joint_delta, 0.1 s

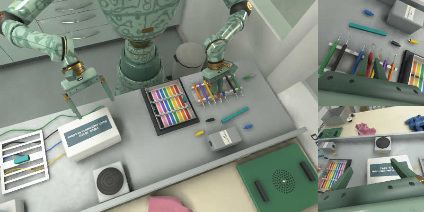R joints 34 65 -27 123 -149 73 10, 516 -304 1083, 72 21 -67, 28 -96 -1, 110. L joints 45 38 -57 109 57 -103 -82, 521 209 933, 53 9 -84, 18 -98 0, 19. Torso joints 389. Base. Camera 872 -238 1760, -39 19 -90, 32 94 6

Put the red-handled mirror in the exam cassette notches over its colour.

L495498497493489513495500
